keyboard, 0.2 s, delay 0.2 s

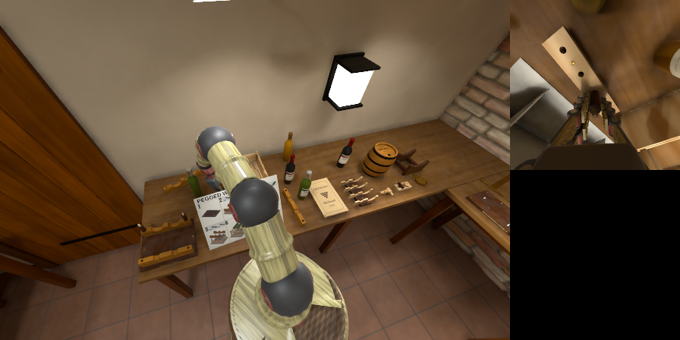R -175 989 654, 25 97 -6, 23 0 97, 20. Base. Camera 1868, 0 76 65, 100 0 0

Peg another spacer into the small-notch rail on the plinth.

> a10 r39 s6 q1 x20
